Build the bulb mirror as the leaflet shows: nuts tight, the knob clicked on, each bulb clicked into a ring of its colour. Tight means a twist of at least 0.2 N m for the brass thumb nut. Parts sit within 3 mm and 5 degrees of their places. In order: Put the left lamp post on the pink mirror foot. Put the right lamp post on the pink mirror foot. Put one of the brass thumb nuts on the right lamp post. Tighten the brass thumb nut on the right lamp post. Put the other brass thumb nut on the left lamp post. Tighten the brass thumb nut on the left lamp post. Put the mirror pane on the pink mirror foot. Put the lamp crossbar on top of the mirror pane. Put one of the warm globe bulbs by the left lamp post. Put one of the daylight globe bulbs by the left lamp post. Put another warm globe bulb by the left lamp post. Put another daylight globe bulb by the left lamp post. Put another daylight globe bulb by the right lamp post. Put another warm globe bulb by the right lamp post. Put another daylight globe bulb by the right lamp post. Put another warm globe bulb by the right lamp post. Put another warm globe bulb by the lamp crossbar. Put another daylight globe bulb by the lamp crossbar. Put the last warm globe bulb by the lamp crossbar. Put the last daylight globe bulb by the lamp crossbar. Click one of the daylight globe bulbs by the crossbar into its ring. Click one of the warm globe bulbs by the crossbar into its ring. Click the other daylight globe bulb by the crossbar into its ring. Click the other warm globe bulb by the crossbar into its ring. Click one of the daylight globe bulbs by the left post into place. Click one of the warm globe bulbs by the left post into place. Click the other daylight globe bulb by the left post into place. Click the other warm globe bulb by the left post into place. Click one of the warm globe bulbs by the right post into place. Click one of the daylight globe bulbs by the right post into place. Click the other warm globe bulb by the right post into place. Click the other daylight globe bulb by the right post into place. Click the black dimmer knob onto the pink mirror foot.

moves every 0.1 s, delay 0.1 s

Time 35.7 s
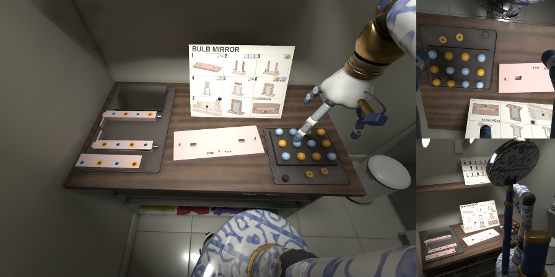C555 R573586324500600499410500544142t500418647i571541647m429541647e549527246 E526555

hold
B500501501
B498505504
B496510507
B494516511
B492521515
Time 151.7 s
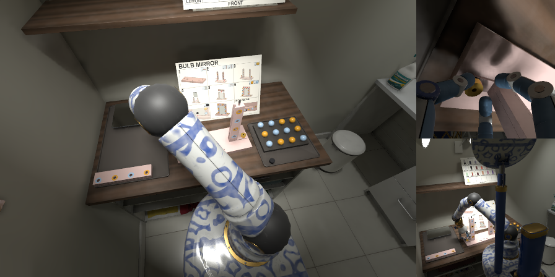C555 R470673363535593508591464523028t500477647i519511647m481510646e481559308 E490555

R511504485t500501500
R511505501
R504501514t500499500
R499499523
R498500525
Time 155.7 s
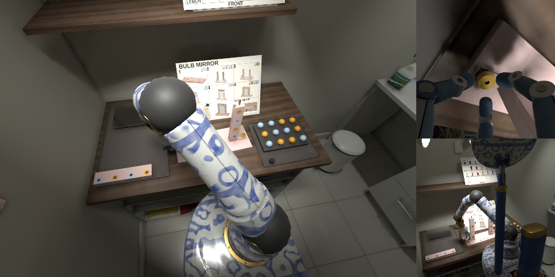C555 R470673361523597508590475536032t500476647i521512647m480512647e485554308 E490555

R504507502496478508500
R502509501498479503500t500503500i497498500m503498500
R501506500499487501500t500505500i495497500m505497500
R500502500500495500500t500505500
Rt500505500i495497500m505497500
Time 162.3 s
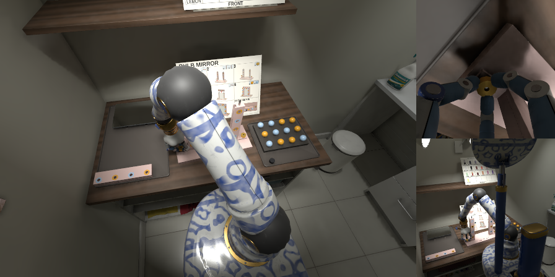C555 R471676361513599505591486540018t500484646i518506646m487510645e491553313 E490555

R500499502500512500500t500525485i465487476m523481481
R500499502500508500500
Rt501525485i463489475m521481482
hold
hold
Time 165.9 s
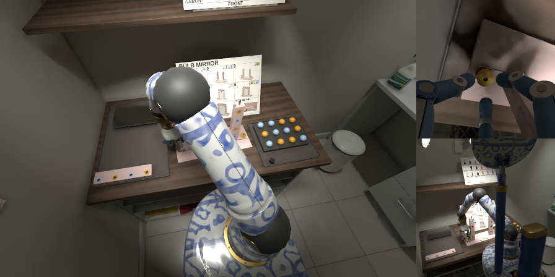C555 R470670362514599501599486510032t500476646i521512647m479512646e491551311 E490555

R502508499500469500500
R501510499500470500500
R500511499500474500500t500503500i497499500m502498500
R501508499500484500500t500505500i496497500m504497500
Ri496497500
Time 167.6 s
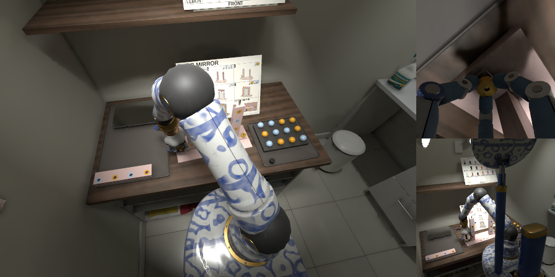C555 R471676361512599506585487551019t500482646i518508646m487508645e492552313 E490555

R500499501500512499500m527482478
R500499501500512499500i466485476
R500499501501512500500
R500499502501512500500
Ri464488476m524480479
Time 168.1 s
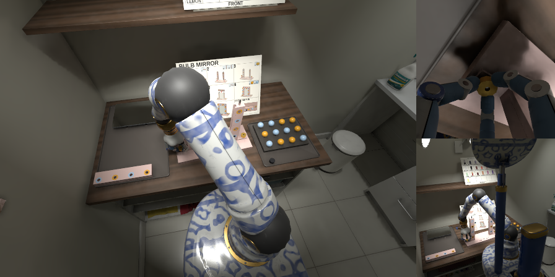C555 R471676361513599504594486532018t500484645i519505646m489510645e491553313 E490555

R500499502500503500500
Ri463490476m523479480
hold
R500499502500502500500t501524485i462490475m522478479
R500499502500506500500
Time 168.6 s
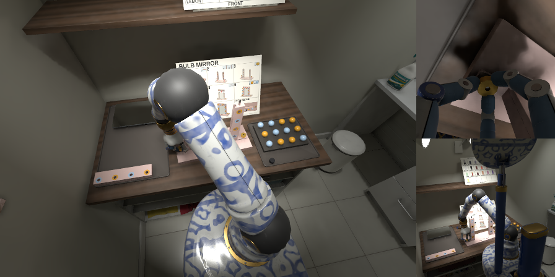C555 R471677361513599503595486527018t500484645i519505646m489510645e490553313 E490555

R500499502500510500500t501524485i462491475m522477479
R500499502501512500500
R501499502501513500500t501524485i461492475
R501499501500513500500
R501499500499513499500t501523486i463495477m525474477
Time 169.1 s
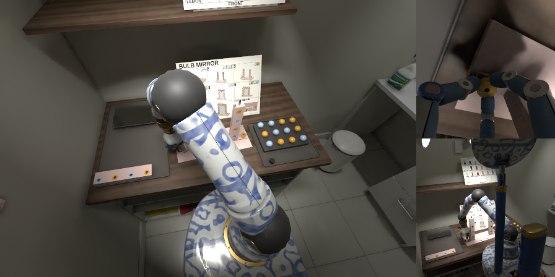C555 R470676361513599502598487511017t500484645i517504645m487511645e489554312 E490555

R502499500500513499500t501523486m525473476
R502499499500513500500t501523486i464497477m524472476
R502499499500513500500t501523487i464498478
R502499499500512500500t501523487i463500478m523470476e501501502
R502499499500508500500t501523486
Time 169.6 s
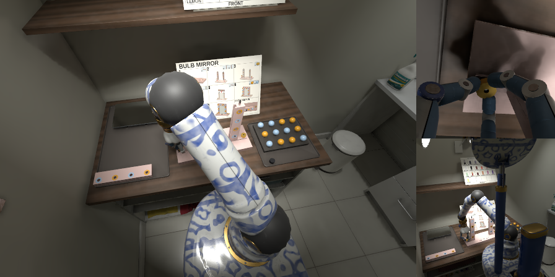C555 R470676362514599498599486490017t500485645i516502645m488513646e488555312 E490555

Rt501523486i462502477m522468475
Rt501523487i462503478m522467475
R502499498t502523487i462504478m521466475
R502499498500501499500t501518491i469502484m519473481
R502499498500499499500t500506497i490499496m507492496
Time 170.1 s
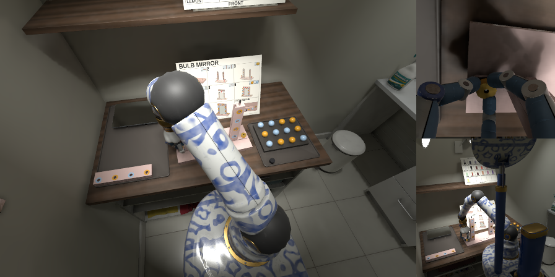C555 R470676362513599498598487484017t500485645i516502645m488513646e488555313 E490555

R501498498500497499500t500499500i501500500m500501500
R501492498i501501500m499501500
R499486499500502500500t500499500i500502500m498501500
R498482500500504500500t500499499i500502499m497501500
R498483501500504500500t500496500i504505500m495501500
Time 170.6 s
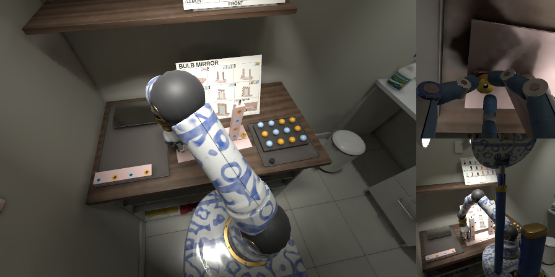C555 R470673362514599498598486486020t500482645i518502645m487514646e489554312 E490555

R499490500t500495501i504507501m494499500
Ri503507502m495498501
Rt500497501i501506501
Ri500504501m498499501
R500498500m499499500
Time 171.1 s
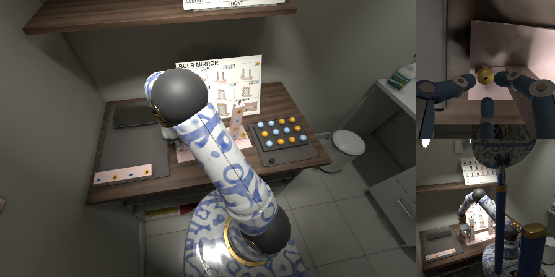C555 R470669362514599498597486483030t500477646i521510646m480513647e490552310 E490555

R497493500500499500500m499499500
R494485500500496501500t500499500i501501500
R489473501500490502500m499500500
R485462503501484504500
R483455504502476505500
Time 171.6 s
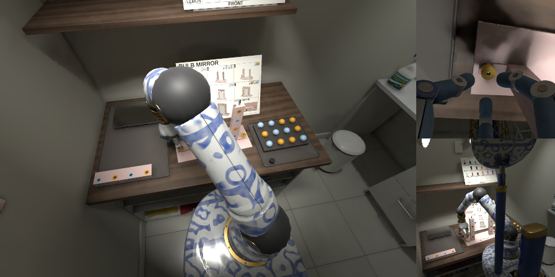C555 R467662362513599498599487489033t500476646i521512647m479512647e491549308 E490555

R484454505502471506500
R485456505503470507500
R488460505503469507500
R491465504504469507500
R494471505504469508500
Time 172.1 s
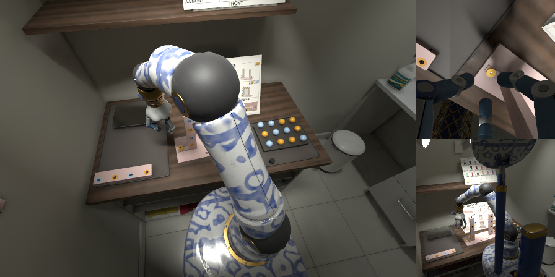C555 R458639365500600507592498539034t500475646i522512646m479513647e502540302 E490555

R498476507505470508500
R501481509505470508500
R502486510505471508500
R504490512506473509500
R505495515507474509500
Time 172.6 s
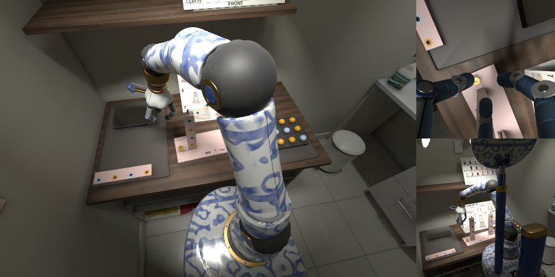C555 R457627369480598510557503582034t500475646i522512646m479513647e512536301 E490555

R506497518507475509500
R505500521508476508500
R505503524509476509500
R504507526511476509500
R503510529512477509500
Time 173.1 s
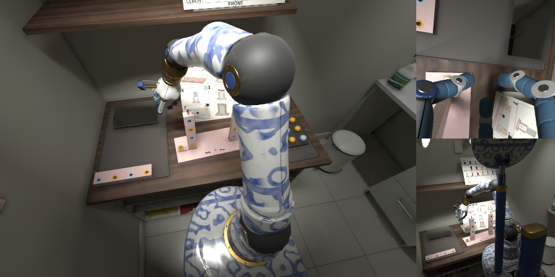C555 R459626379460591509515496599034t500475646i522512646m479513647e520537307 E490555

R500513532514478508500
R498517534516478508500
R495523536518478508500
R491527537521478508500
R486533535523479507500
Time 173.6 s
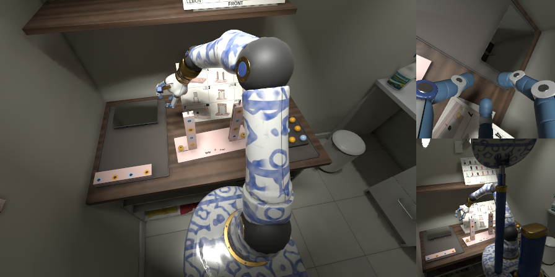C555 R457634396443581512477470592034t500475646i522512646m479513647e527547324 E490555

R482538533525481505500
R477543530527483503500
R474546527528485502500
R473548523528487501500
R474545519527489500500
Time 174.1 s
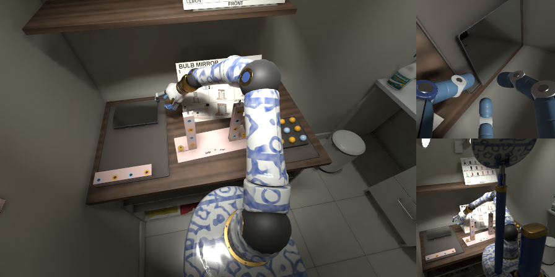C555 R447655414431568524453433557034t500475646i522512646m479513647e533570343 E490555

R478536514521492499500
R484524508515495499500
R491512503
R497504500
hold
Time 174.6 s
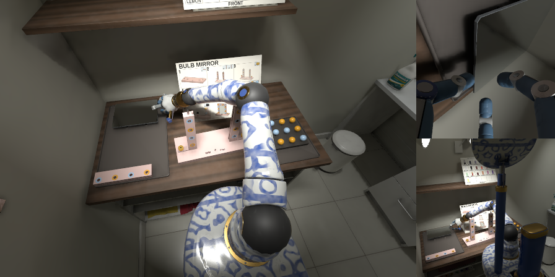C555 R437670421427559535447420526034t500475646i522512646m479513647e534591351 E490555

hold
hold
hold
R499499499
hold
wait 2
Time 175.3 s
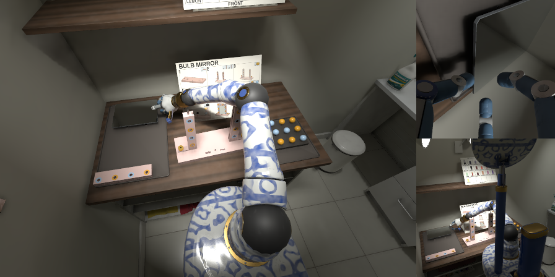C555 R437671421427559535447419526034t500475646i522512646m479513647e534591351 E490555

R496505502
R492510505
R488514507
R487515509501500500500
R486513508
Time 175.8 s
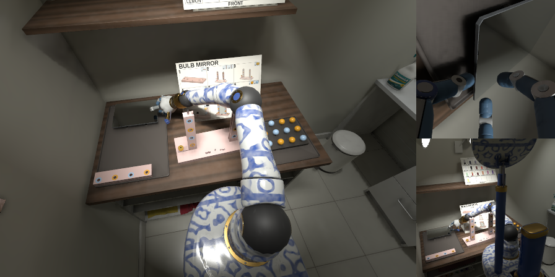C555 R433675423427559535447419526034t500475646i522512646m479513647e530595352 E490555

R487508506
R490504505
R491504504t500499501
R491505504
R493505503
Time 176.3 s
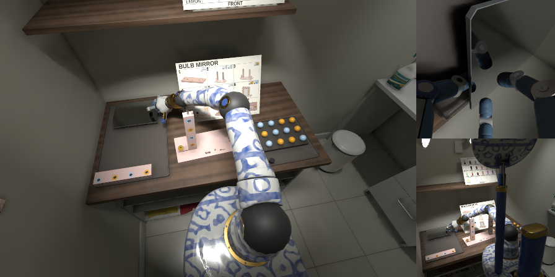C555 R428678426428560535446420526033t500476647i522512646m479513647e522600353 E490555

hold
hold
Rt500498500
R500499500500500501500
hold
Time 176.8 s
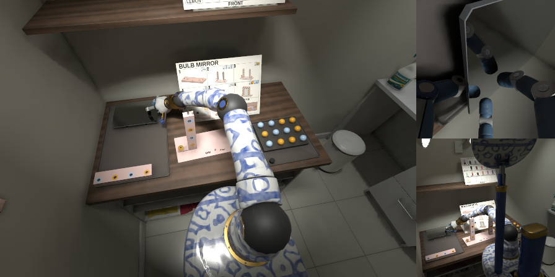C555 R426679427428559535447419526034t500475647i522512646m479513647e521602352 E490555

Rt500503500i498499500m503498500
Rt500505500i496498500m505497500
Rt500505500
R500500500t500505500i496498500m505497500
Rt500505500i496498500m505497500
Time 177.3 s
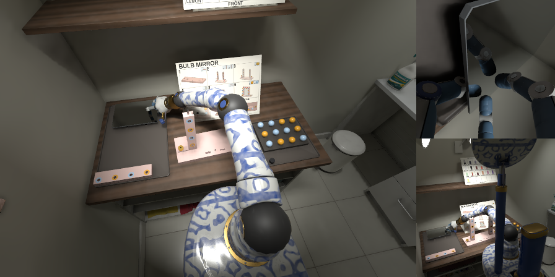C555 R426679427427559535447419526025t500479647i519511647m483510647e521603352 E490555

Rt500505500i496498500m505497500
Rt500499500i496498500m505497500
Ri496497500m506496499
Rt500499499i496497500m506495499
Ri495497500m506495499
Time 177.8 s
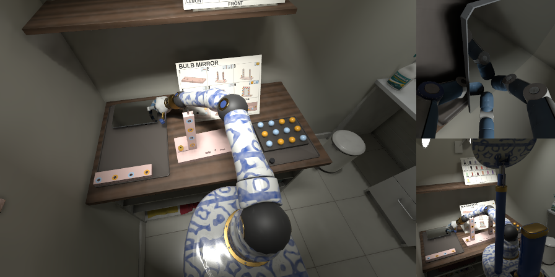C555 R426679427427559535447419526018t500480647i514508647m489508648e521603352 E490555

Ri495497500m505495499
Ri495496500m506494499
Ri495496499
Ri494495499
Rt500508497i490492494m510491493
Rt500523488i473482477m528481475
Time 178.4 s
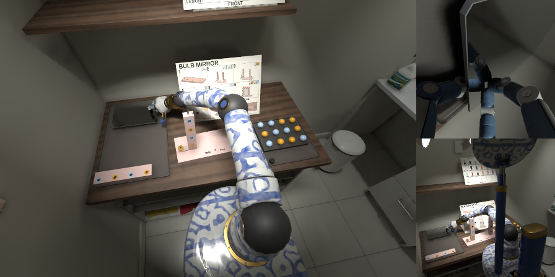C555 R426678427427558535448419526011t500479647i508507648m494507649e521603353 E490555

Rt500535476i461475455m539474453
Rt500537473i460474449m541473447
Rm540474448
Rt500533476i461475452m540474449
hold
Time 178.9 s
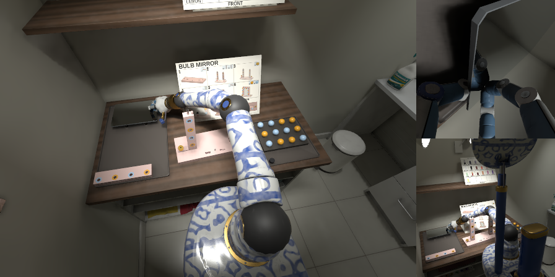C555 R426678427426556536449417525003t500485644i505505645m496505646e523604353 E490555

hold
R500501499500500496500
R501497498502500495500
R500490497504499494500
R500482496507499494500
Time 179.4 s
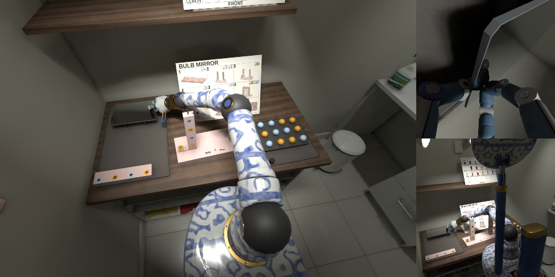C555 R426676427426556538449417522002t500485644i504504645m495504646e524603353 E490555

R498475495509498494500i462477454
R496471495510497493500
R492468495510496493500
R489466495510496493500
R485466495509496492500
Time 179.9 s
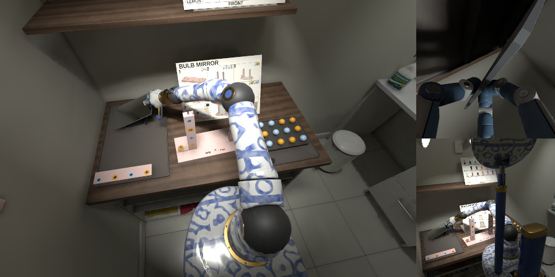C555 R424662425429554545441420504000t500486644i504502644m496502646e524590351 E490555

R482467495508496491500
R480469495507496491500
R481470495506496490500
R487469496505497487500t500530478i462479454
R495468498504498485500t500529478
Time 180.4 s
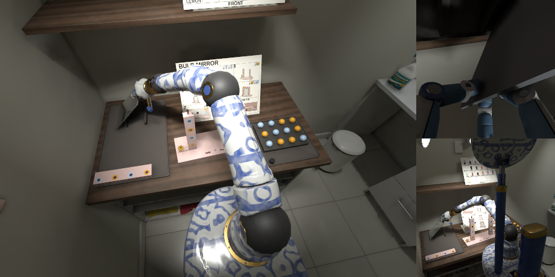C555 R414646422434559547429431488000t500488643i504501644m495501645e510575342 E490555

R505466500504499483500
R511466501504500481500m540478450
R514466502503500480500
R514468502503500479500
R514470501504501479500
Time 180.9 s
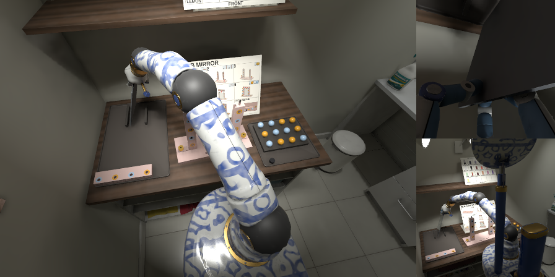C555 R419629423455574550411458482000t500489642i505502644m496501645e495565328 E490555

R513470498504501480500
R513471494503501481500
R513475491503500482500
R510481491502500486500
R506488492501500490500
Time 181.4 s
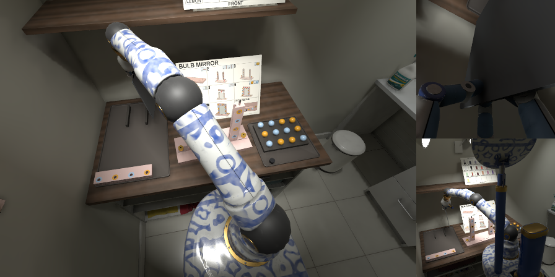C555 R426614421482581555402491481000t500489642i505502644m496502645e487564321 E490555

R503495496
hold
hold
hold
hold
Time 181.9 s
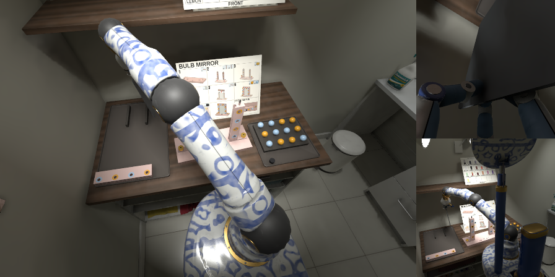C555 R427612419487582556402497481000t500489642i504502644m496501645e485564320 E490555

R501500499
hold
hold
hold
B500496500
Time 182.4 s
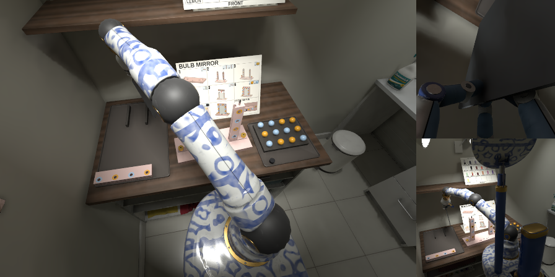C555 R427613419487582555402497481000t500489642i504502644m496501645e486564320 E490555

B501485499
B503472499
B503468499
B502476499
hold
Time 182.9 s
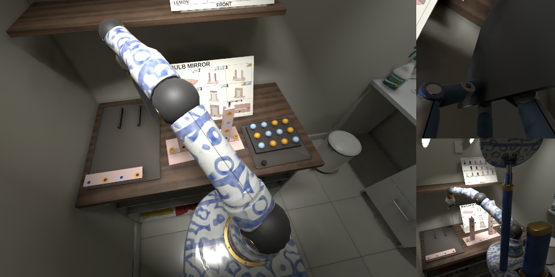C555 R427613419487582555402497481000t500489642i504502644m496501645e483564319 E490555

hold
hold
hold
hold
hold
